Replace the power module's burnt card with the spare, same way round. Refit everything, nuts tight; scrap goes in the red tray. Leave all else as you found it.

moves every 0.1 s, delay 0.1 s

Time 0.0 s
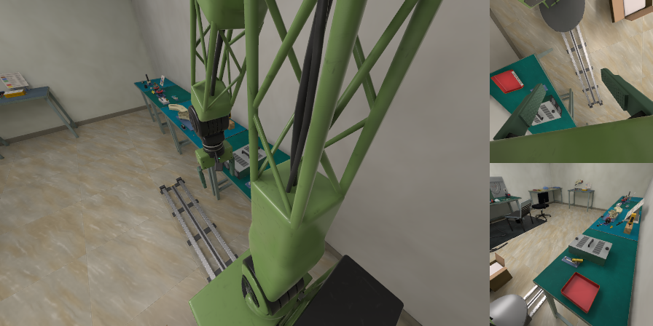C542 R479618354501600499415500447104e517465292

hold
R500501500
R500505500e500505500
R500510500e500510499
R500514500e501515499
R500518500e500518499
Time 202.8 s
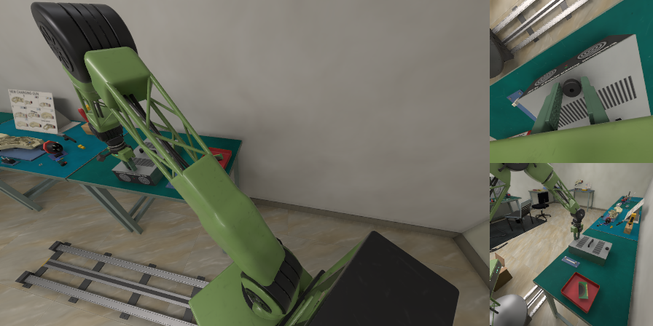C542 R356654403500600500404500529033e426513353

R500500500500459500500
R500500500500459499500
R500500500500459499500
R500500500500458500500
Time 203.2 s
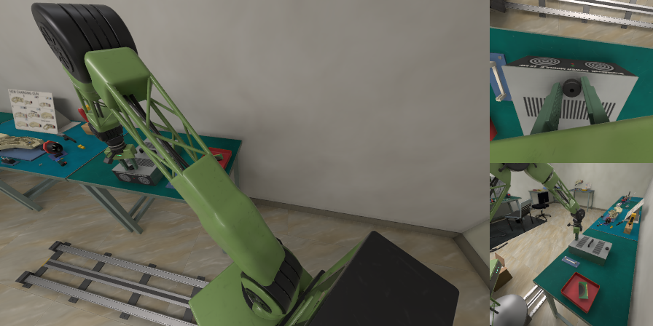C542 R356654403500600500403500476033e425513353

R500500500500458501500
R500500500500459500500
R500500500501459500500
R500500500500459500500
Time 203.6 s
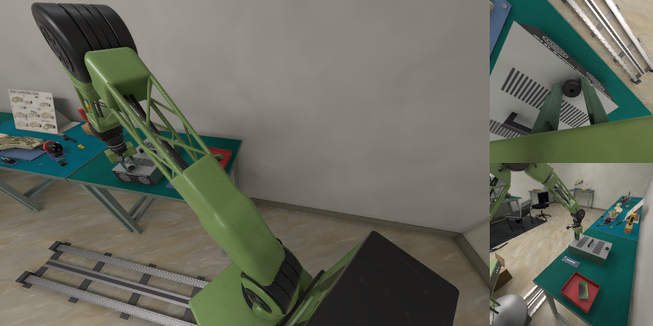C542 R356654403500600500435500424033e425513353

R500500500500459500500
R500500500500458500500
R500500500500458500500
R500500500500459500500
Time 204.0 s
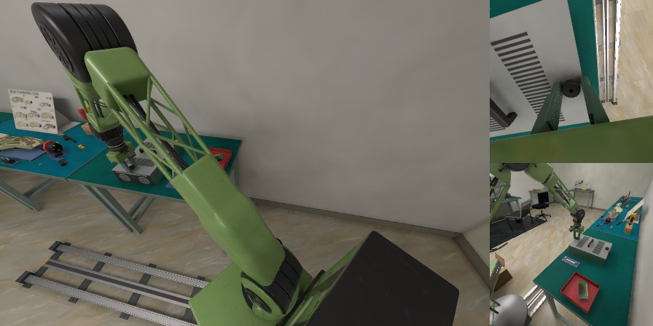C542 R356654403500600500500500400033e425513353

R500500500501459500500
R500500500501458500500
R500500500500458500500
R500500500500459500500
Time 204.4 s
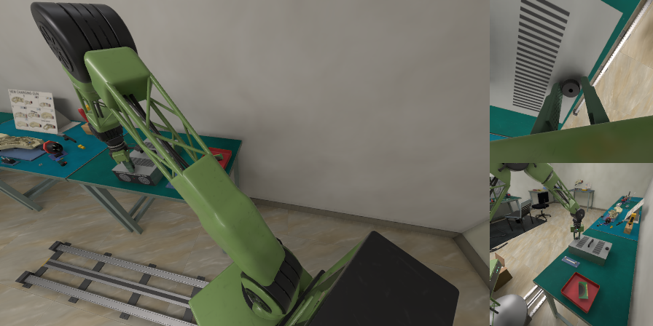C542 R356654403500600500558500418033e426513353

R500500500500459500500
R500500500500459500500
R500500500500459500500
R500500500500458500500
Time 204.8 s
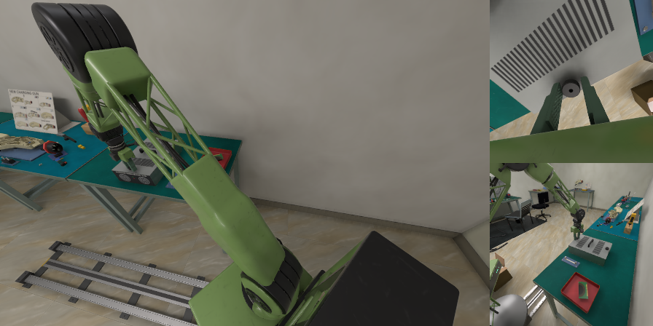C542 R356654403500600500594500467033e426513353

R500500500501458500500
R500500500501459500500
R500499500500459500500
R500500500500460500489
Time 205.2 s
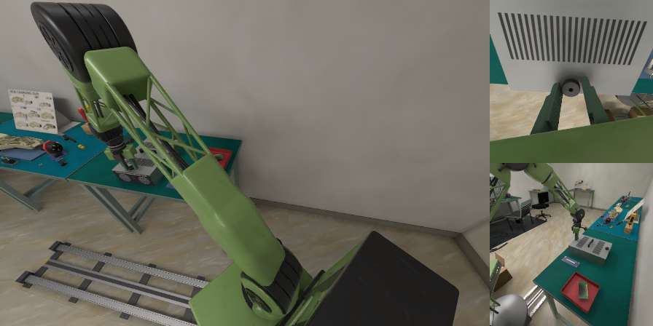C542 R356654403500600500596500528033e426513353

R500501500500472500500
hold
R500500500500498500500
hold
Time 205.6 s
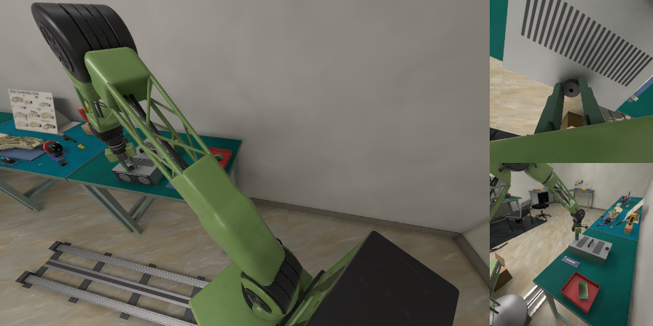C542 R356655403500600500586500551026e425513353

R500499500500500500494
hold
hold
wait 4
R500498500500517500500
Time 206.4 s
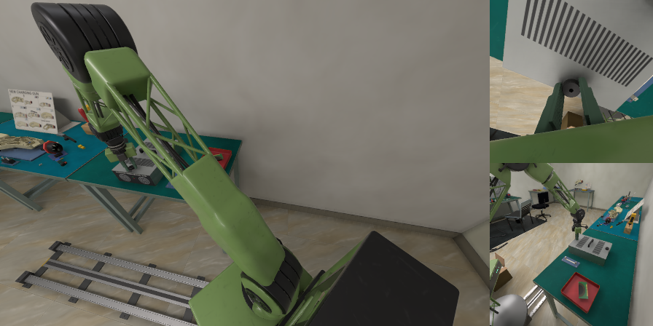C542 R356655403500600500586500551026e425513353

R500499500500535500500
R500499500500541500500
R500498500500541500500
R500498500500542500500
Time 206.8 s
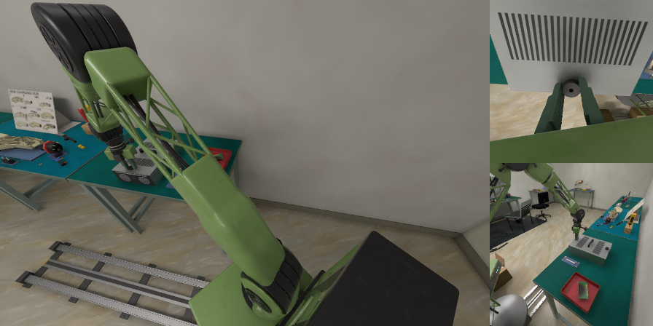C542 R356655403500600500600500498026e425513353

R500498500500542500500
R500498500500541500500
R500499500499541500500
R500499500499542500500
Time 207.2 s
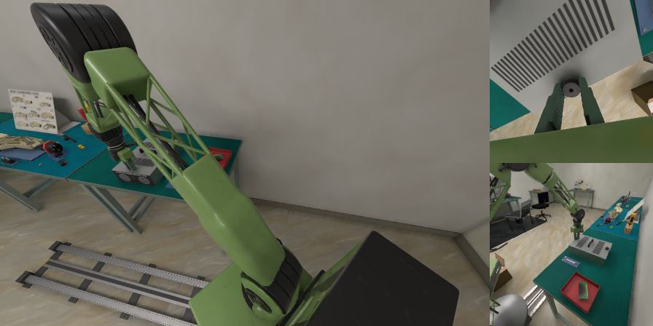C542 R356655403500600500584500446026e425513353

R500499500500542500500
R500499500500541500500
R500499500500541500500
R501498500500542500500
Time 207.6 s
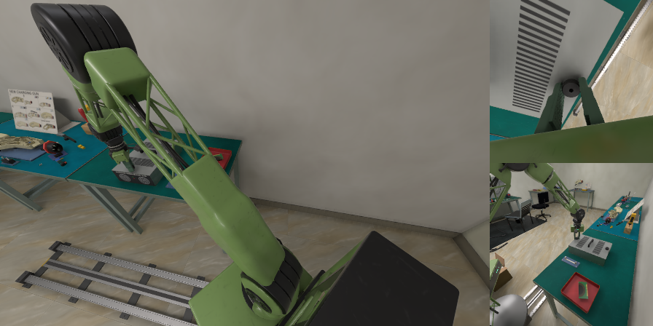C542 R356655403500600500537500407026e425513353

R500498500500542500500
R500498499500541500500
R500499499500541501500
R501499500500542501500
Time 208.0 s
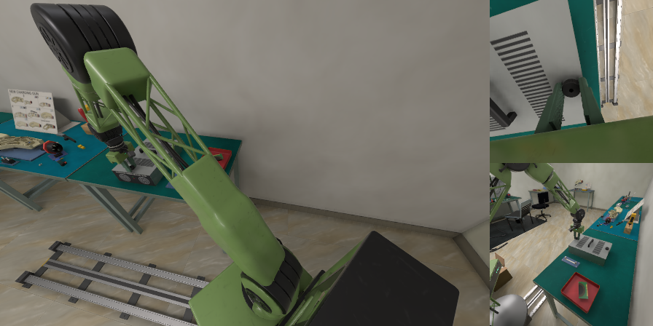C542 R356655403500600500469500405026e425513353

R501499500500542500500
R500499499499541500500
R500499499499541500500
R500498499500542500500
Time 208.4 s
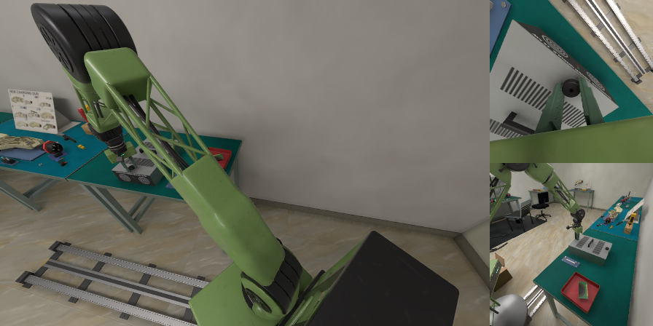C542 R356655403500600500424500435026e425513353

R500498499500542501500
R500498499499541501500
R500499499500541501500
R500499499500542501500
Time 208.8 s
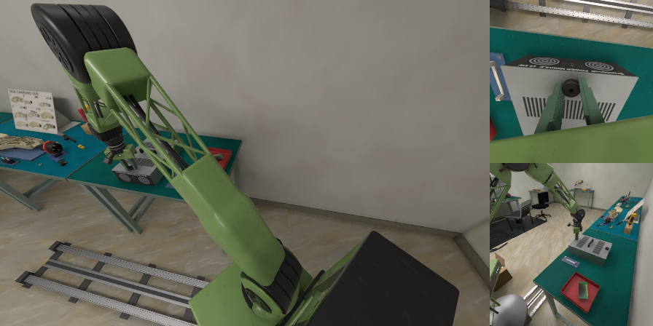C542 R356655403500600500400500499026e425513353

R500499499500542501500
R500499499500541501500
R500499499500541501500
R500498499500542501500
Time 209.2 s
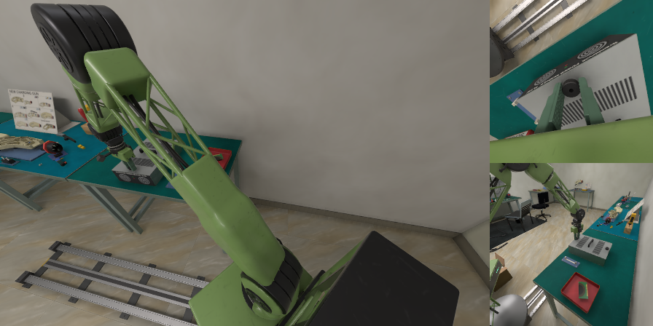C542 R356655403501600500414500550026e425513353

R500498499500542501500
R500499499500541501500
R500499499500541501500
R500499499500542501500
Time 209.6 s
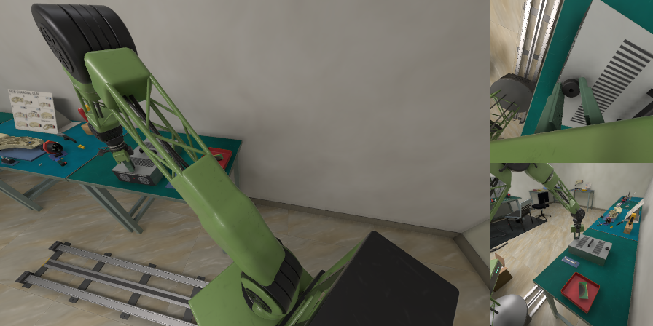C542 R356655403500600500459500591026e425513353

R500499499500542501500
R500499499500540500510
R500499500500526500506
R500499500
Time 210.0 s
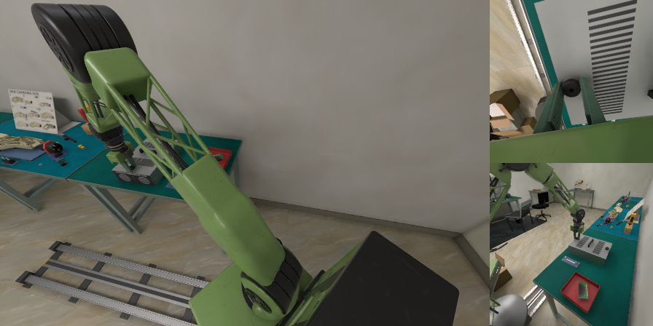C542 R356655403500600500517500599034e425513353

hold
R500500500500498500500
R500500500500485500500
R500500500500469500500
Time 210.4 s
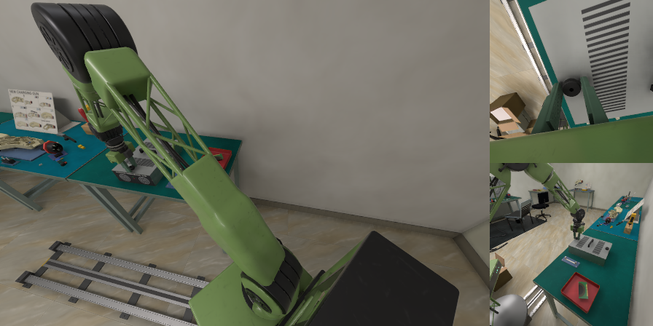C542 R356654403500600500511500599032e425513353

R500500500500460500500
R500500500500458500500
R500500500500458500500
R500500500500459500500
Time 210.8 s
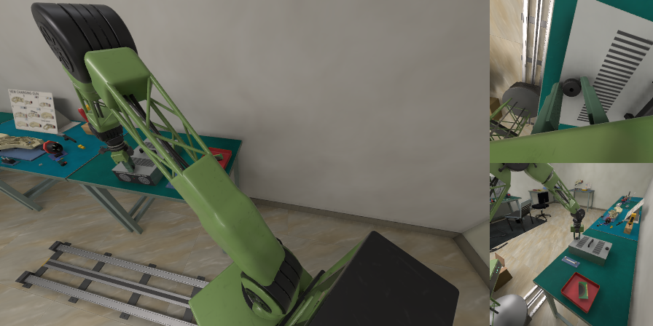C542 R356654403500600500459500591032e425513353

R500500500500459500500
R500500500500458500500
R500500500500458500500
R500500500500459500500
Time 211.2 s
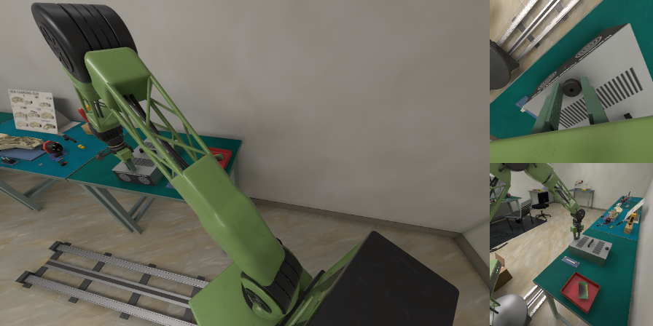C542 R356654403500600500414500550032e425513353

R500500500500459500500
R500500500500459500500
R500500500500459500500
R500500500500458500500
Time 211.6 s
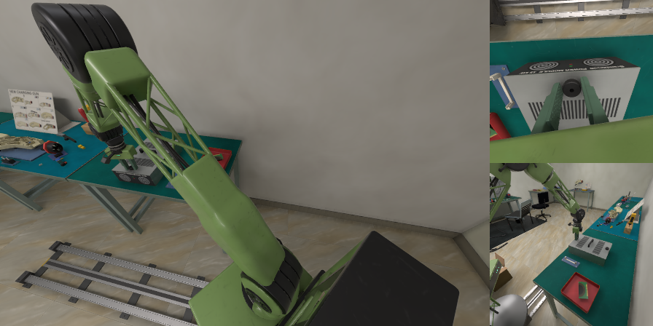C542 R356654403500600500401500484032e425513353

R500500500500458500500
R500500500500459500500
R500500500501459500500
R500500500501458500500
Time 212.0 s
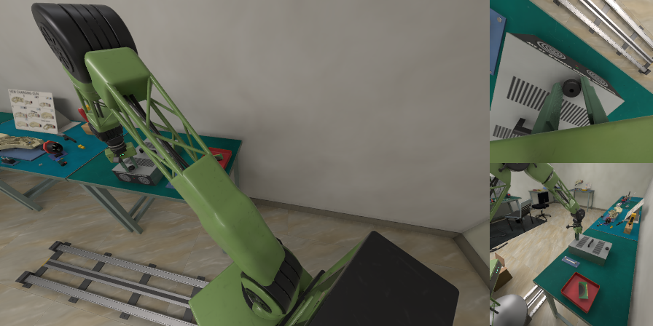C542 R356655403500600500429500429032e425513353

R500499500500458500500
R500500500500459500500
R500500500500459500500
R500500500500459500500
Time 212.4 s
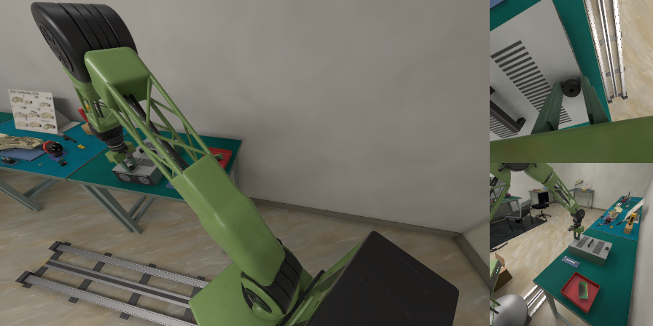C542 R356654403500600500484500401032e425513353

R500500500500459500500
R500500500500458500500
R500500500500458500500
R500500500500459500500
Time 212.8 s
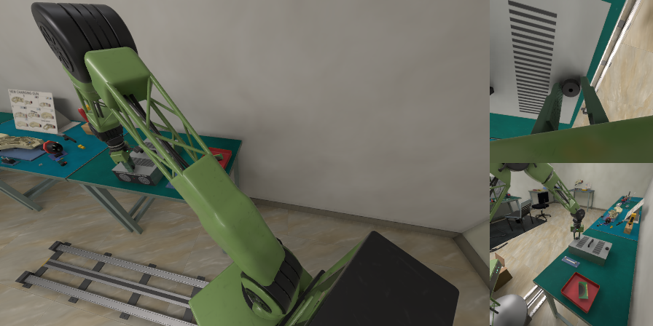C542 R356654403500600500544500410032e426513353

R500500500501459500500
R500500500501458500500
R500500500500458500500
R500500500500459500500
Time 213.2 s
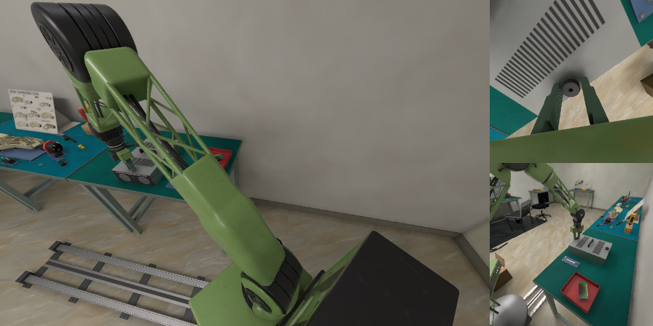C542 R356654403500600500584500446032e425513353

R500500500500459500500
R500500500500459500500
R500500500500459500500
R500500500501458500500
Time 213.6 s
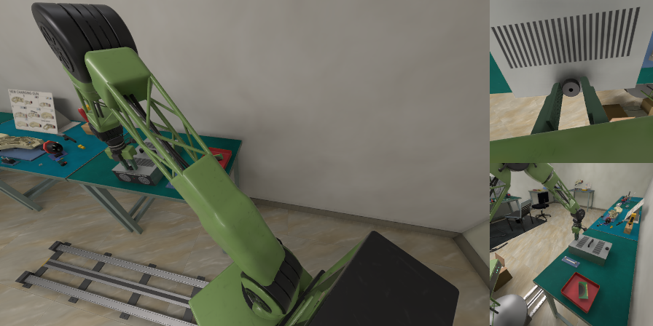C542 R356654403500600500600500505032e426513353

R500500500501459500490
R500500500500473500500
R500500500500489500500
hold
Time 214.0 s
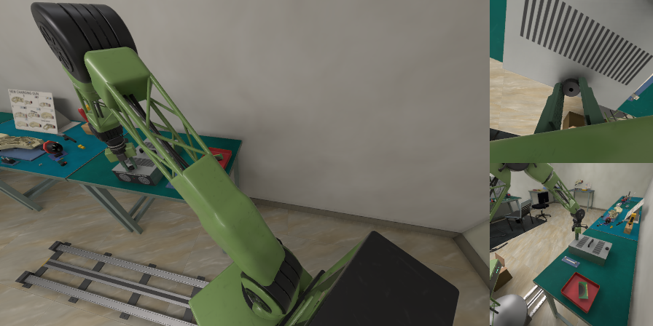C542 R356654403500600500586500550027e425513353

hold
R500499500500500500494
hold
hold
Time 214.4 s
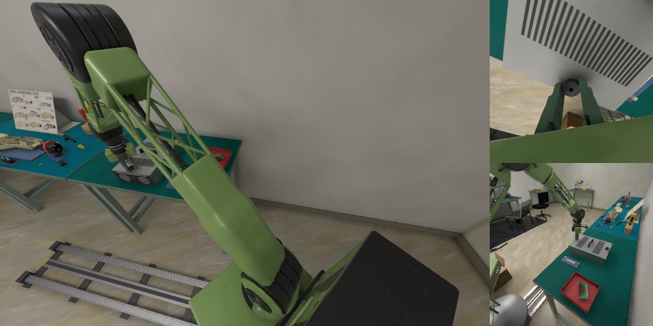C542 R356654403500600500586500551026e425513353

R500499500500518500500
R500500500500535500500
R500500500500541500500
R500500500500541500500
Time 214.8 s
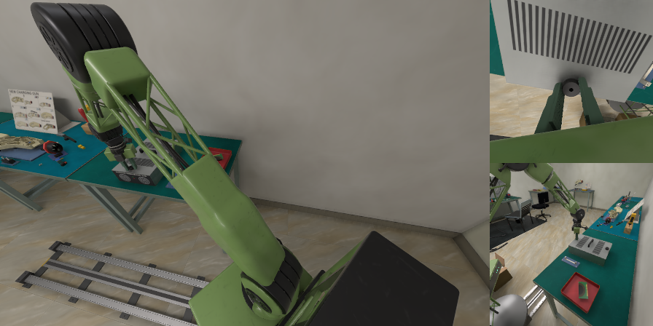C542 R356655403500600500598500520026e425513353

R500499500500542500500
R500499500500542500500
R500499500500541500500
R500499500500541500500
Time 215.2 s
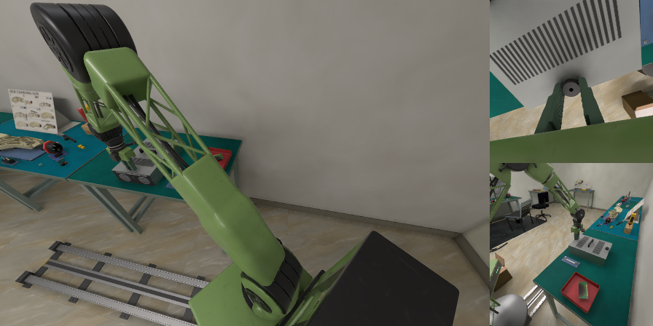C542 R356655403500600500588500453026e425513353

R500500500500542500500
R501500500500542501500
R501500500500541501500
R501500500500541500500
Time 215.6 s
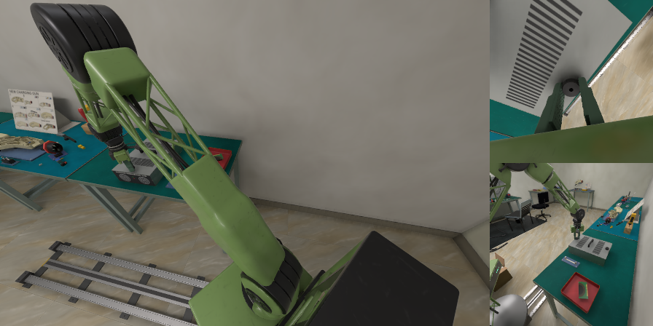C542 R356655403500600500544500410026e425513353

R501499500500542500500
R501499500500542500500
R501499500500541500500
R501499499500541501500
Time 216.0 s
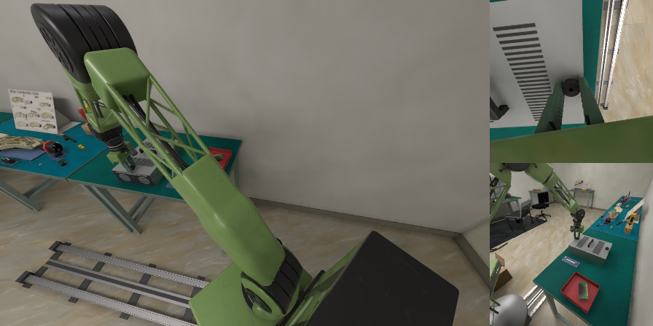C542 R356655403500600500491500400026e425513353

R501500499500542501500
R501500499499542500500
R501500499499541500500
R501500499499541500500
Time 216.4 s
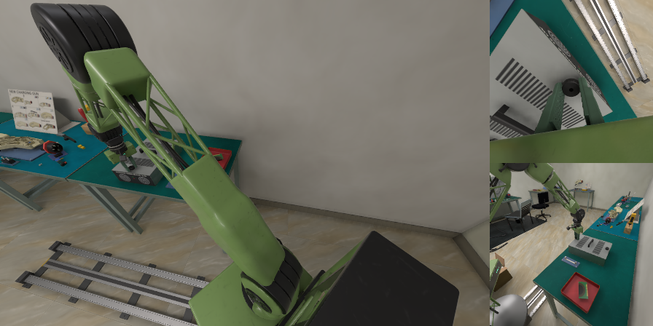C542 R356655403500600501435501424026e425513353

R501499499499541500500
R501499499499542501500
R501499499499542501500
R500500499500541501500
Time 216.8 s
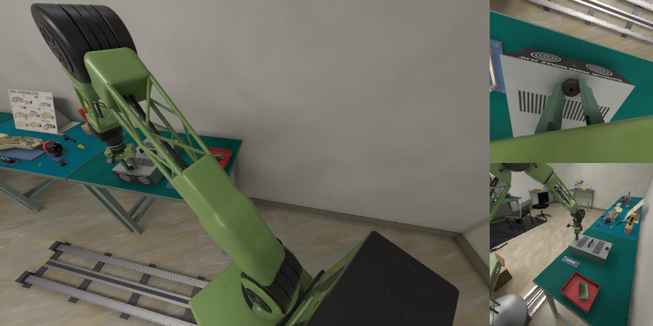C542 R356655403500600500403501476026e425513353

R500500499500541501500
R500500499500542501500
R500500499500542501500
R500500499500541501500
